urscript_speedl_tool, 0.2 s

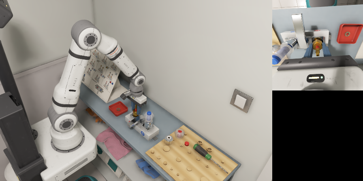R 20 929 1001, 0 100 1, -69 0 73, 31. Base. Camera 1873, 1 62 79, 100 -2 0

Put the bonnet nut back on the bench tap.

speedl(in_tool([-0.003, 0.001, -0.002, 0.00, 0.00, 0.01]), a=5)
rq_move(254)
set_base([0.000, 0.000, 0.00])
